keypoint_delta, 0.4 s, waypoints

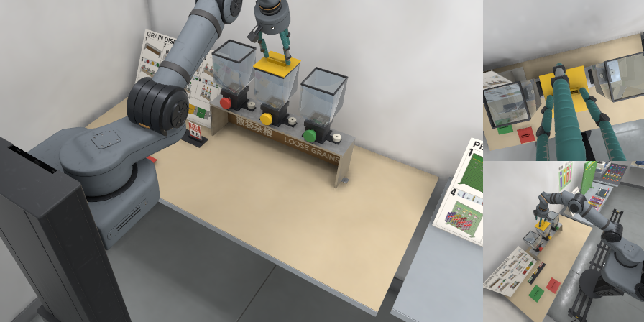R 121 747 1292, 21 92 33, 98 -19 -8, 77. Base. Camera 1164, 0 69 72, 100 1 0

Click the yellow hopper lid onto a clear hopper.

R500501500490503501510498500 B500500500
